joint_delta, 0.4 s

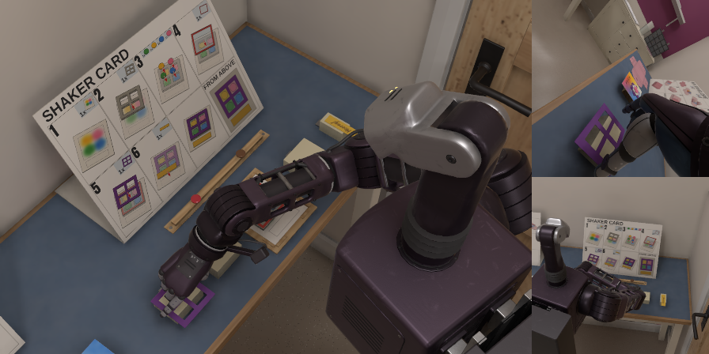R joints 47 11 -79 103 50 -60 -27, 356 167 59, 26 8 -96, -27 96 1, 61, tips 13 -11 103, 13 89 104, 5 37 63, -8 34 55, -18 33 50. Torso joints 720. Base. Camera -141 367 1150, 45 -34 -82, -60 -80 0

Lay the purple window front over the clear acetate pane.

R483498491475480526487499t500500500i500500500m500500499r500500500l500500499
